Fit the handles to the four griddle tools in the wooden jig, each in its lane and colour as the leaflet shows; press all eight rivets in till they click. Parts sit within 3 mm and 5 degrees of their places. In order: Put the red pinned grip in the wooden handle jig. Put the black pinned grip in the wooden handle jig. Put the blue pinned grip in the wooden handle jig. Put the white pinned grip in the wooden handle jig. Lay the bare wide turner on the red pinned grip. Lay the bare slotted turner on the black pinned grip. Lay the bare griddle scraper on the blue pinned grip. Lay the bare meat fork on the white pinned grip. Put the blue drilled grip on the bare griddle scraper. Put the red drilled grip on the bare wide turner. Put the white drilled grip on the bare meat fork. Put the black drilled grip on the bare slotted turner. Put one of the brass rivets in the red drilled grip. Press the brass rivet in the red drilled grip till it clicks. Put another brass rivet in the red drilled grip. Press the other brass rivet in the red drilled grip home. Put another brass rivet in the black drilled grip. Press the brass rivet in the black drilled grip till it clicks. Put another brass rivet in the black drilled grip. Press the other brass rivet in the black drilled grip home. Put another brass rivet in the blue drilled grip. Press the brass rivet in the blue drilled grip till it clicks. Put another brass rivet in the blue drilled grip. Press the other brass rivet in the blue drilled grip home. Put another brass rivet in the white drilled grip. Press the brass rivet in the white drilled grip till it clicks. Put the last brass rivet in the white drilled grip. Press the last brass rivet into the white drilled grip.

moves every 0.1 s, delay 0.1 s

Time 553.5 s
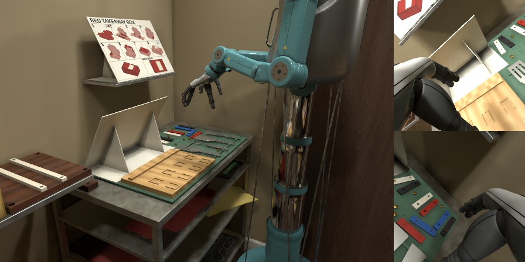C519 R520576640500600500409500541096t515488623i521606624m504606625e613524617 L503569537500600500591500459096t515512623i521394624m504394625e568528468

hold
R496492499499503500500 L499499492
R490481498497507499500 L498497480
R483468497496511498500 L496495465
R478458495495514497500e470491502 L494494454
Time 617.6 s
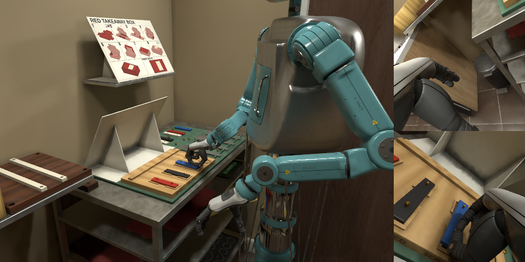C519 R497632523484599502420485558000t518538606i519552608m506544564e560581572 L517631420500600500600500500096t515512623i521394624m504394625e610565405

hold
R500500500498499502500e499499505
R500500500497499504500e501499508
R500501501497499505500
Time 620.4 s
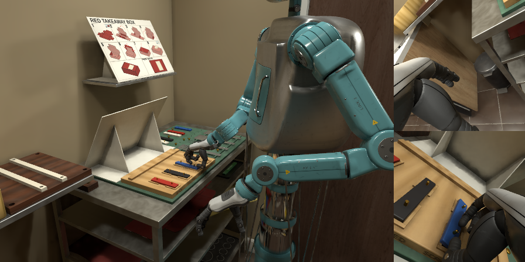C519 R497633524482598498419487557012t517526605i518564608m506543573e560580575 L517631420500600500600500500096t515512623i521394624m504394625e610565405

hold
Rt500497502
Rt500498502
hold
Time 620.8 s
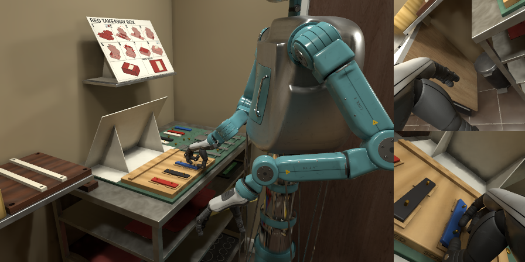C519 R497633524482598498419487557013t517526605i518564608m506543574e560580575 L517631420500600500600500500096t515512623i521394624m504394625e610565405

Rt500498502
Rt500499502
Rt501499502
R500501500
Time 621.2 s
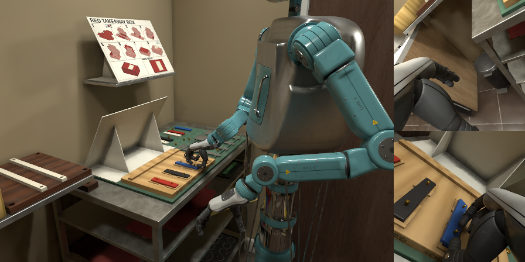C519 R498633523482598498419487557012t517527606i518564608m506543574e560580575 L517631420500600500600500500096t515512623i521394624m504394625e610565405

R500496500
R500492500499500501500
R500493501494498501500t500501500
R500498501490497501500t500504499
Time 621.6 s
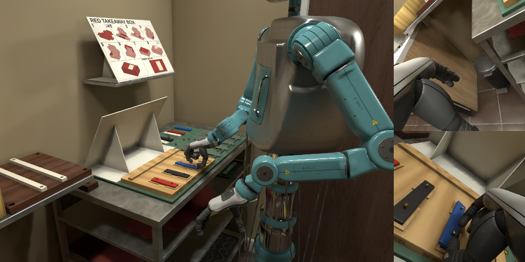C519 R498630523482598496419487557013t518526608i518564608m506543574e561580575 L517632420500600500600500500096t515512623i521394624m504394625e610565405

R500505500492498500500e501497512
R499508499497499500500
hold
R500501499
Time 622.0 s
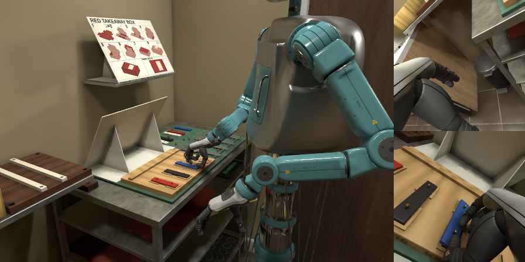C519 R497632523482598487417492556009t518529607i518564608m506543574e561579580 L517631420500600500600500500096t515512623i521394624m504394625e610565405

hold
hold
R500502499
R499503499t499501500i500497500
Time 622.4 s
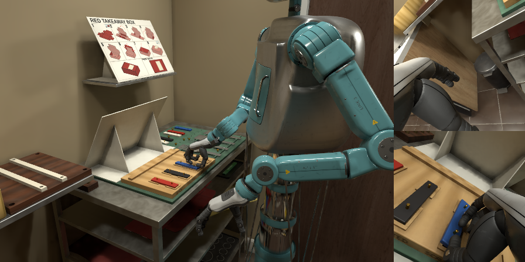C519 R497632523482598487417492556009t518530607i518564608m506543574e561579579 L517631420500600500600500500096t515512623i521394624m504394625e610565405

R499503499t500504500i501495500
hold
Rt500503500i500495500
Rt500502500i500495500
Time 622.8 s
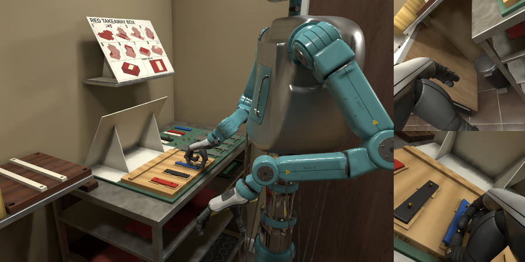C519 R497633522482598487417492556003t518533606i519559608m506543574e561580579 L517631420500600500600500500096t515512623i521394624m504394625e610565405

R500501501500500500500t500502500i500495500
R500501501t500502501i500495500
Rt500503501i501495500
Rt500503501i500501500
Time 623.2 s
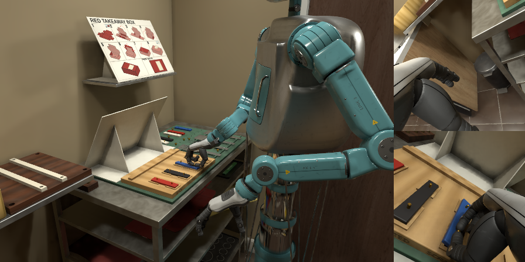C519 R497633523482597487417492556000t517536606i519554608m507543574e561580579 L517631420500600500600500500096t515512623i521394624m504394625e610565405

Rt500499500i500499500
Rt500501499i500497498
Rt501503497i501493496m500500497
Rt501506496i502492495
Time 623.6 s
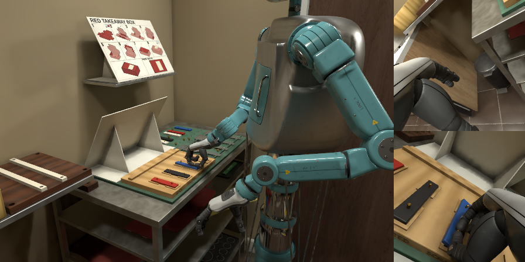C519 R497633523482597487417492556000t517536606i519553608m507543574e561579579 L517631420500600500600500500096t515512623i521394624m504394625e610565405

R500497499t501506497m500500497
R500493499i501493497m500500497
R499493499503500498500m500500497
R499494500506500496500t501506497m500500497
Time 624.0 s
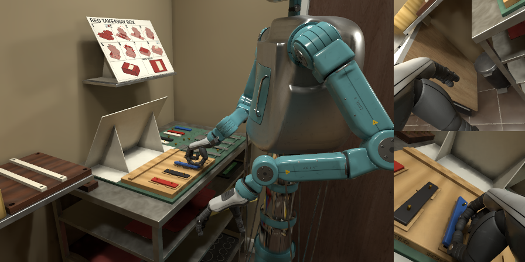C519 R497632522483598488417492555000t518537605i519552608m507544570e561579579 L517631420500600500600500500096t515512623i521394624m504394625e610565405

R499495499508500495500t501507497m500500497
R499496498508500495500
R499496498508500495500m500500497
R499496499508500495500
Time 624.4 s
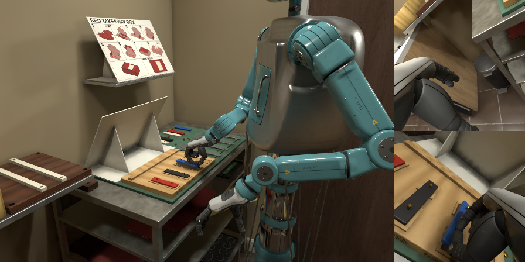C519 R497630522490599499417492555000t518537606i519552608m507544566e558580575 L517631420500600500600500500096t515512623i521394624m504394625e610565405

R500497500
Rm500501498
hold
R500500500
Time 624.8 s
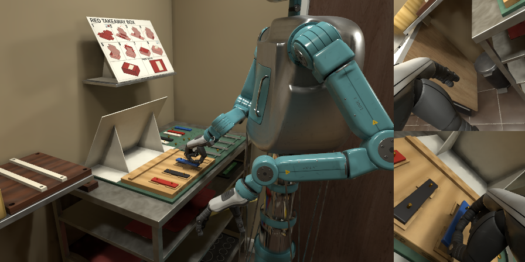C519 R497629522493600504416492554000t518537606i519552608m507544564e556579572 L517631420500600500600500500096t515512623i521394624m504394625e610565405

hold
R500502500501496502500
R501504501501493504500
R501506502500493504500
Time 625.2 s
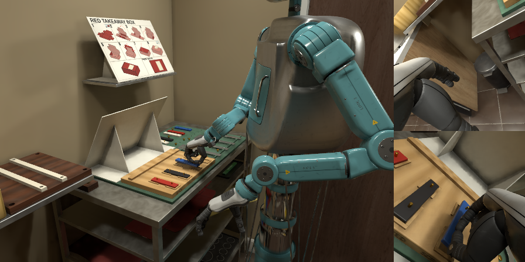C519 R497629523491599505415490551000t518537606i519552608m507545563e556579572 L517632420500600500600500500096t515512623i521394624m504394625e610565405

R501507501500495502500
hold
hold
R500500500
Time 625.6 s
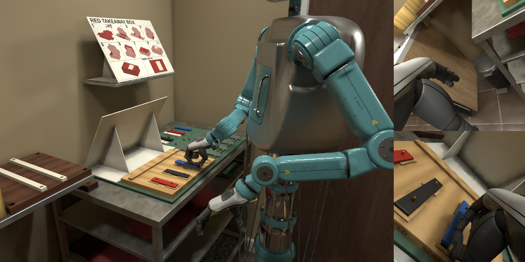C519 R497631523488599504412487546000t518537606i519552608m507545563e557579575 L517631420500600500600500500096t515512623i521394624m504394625e610565405

hold
R500500501500500501500
R500501501499501502500
R500502502497502502500
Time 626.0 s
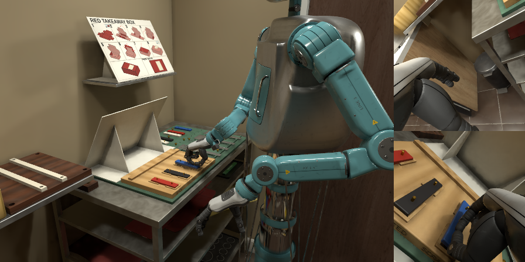C519 R497631523487599504412487546000t518537606i519552608m507545563e557579575 L517631420500600500600500500096t515512623i521394624m504394625e610565405

R500503502495502502500
R501502501494501503500
R501501501
R502500501
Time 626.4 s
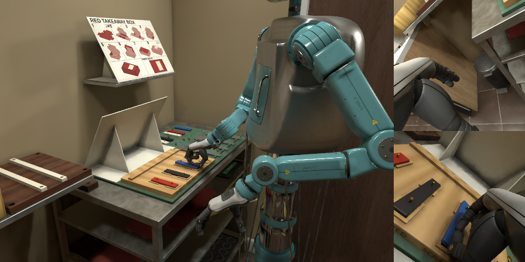C519 R497632523484599498414487549000t518537606i519552608m507545563e559579577 L517631420500600500600500500096t515512623i521394624m504394625e610565405

R502500501499500499500e497499504
R501501500499500498500
R500501500502500497500
R500501499504500496500
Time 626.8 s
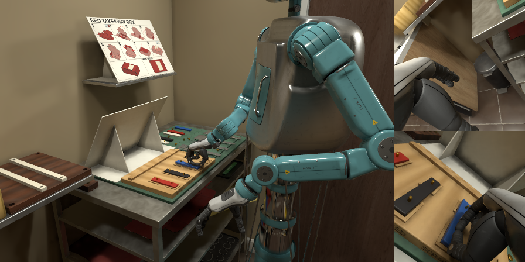C519 R498633524485599497413489549000t518537606i519552608m507545563e559579579 L517631420500600500600500500096t515512623i521394624m504394625e610565405

R500501498505500495500
R499501498505499496500t501505498i501495497
R500501498504499498500t500502499i500498499
R500501499502500499500t500499500i500501500
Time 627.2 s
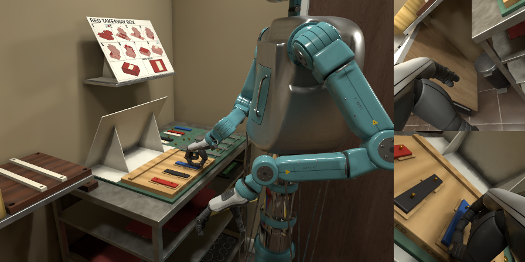C519 R498633524491600504413490548000t518537606i519552608m507545563e557579576 L517631420500600500600500500096t515512623i521394624m504394625e610565405

hold
Rt500498500i499502500
Rt500497500i499503500
Rt500494500i499508500m500500502
